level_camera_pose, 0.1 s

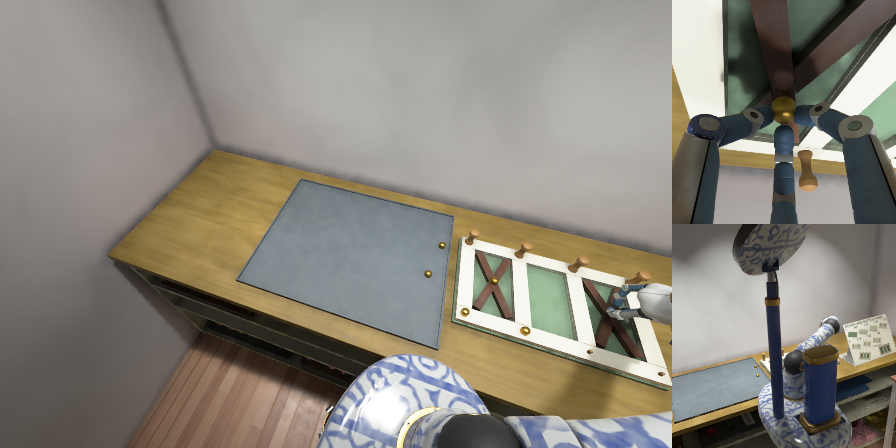R 744 714 300, 0 94 33, -84 -18 52, 13, tips 0 -18 146, 15 9 146, -6 4 142. Base. Camera 776, 0 78 63, 100 0 0
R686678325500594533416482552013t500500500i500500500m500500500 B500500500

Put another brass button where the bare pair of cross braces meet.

R686680325500595533416483552000t499507497i494491496m501500499
